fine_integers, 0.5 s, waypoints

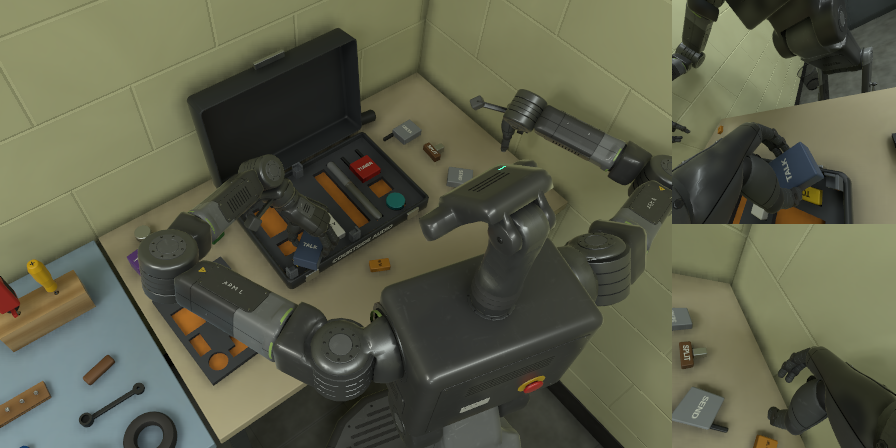R 502 -398 144, -1 0 -100, 77 -64 0, 44, tips 15 17 124, 24 76 125, 7 76 125, -10 40 66, -21 39 59. L 396 146 109, 0 0 -100, 61 79 0, 51, tips 15 -12 124, 23 -78 125, 6 -78 125, -10 -41 57, -22 -41 52. Base. Camera -319 355 1268, 53 -20 -82, -35 -94 0
50231,-39802,14388,28468,13268,-133,4389,1506,1738,12440,2357,7614,12532,663,7641,12512,-966,3986,6581,-2108,3923,5924,39584,14554,10942,-10147,-29674,-43,5069,1524,-1210,12448,2336,-7777,12549,638,-7780,12548,-998,-4119,5732,-2195,-4133,5184,0,0,0

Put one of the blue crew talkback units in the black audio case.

50213,-39813,14369,28470,13267,-126,4338,1533,1744,12451,2355,7619,12529,659,7654,12541,-976,3984,6549,-2086,3915,5929,52761,18708,9344,1880,-31333,28,3575,1633,-3319,12140,2239,-6732,12416,603,-6642,12281,-999,-4217,5641,-2177,-4183,5127,2,-2,1
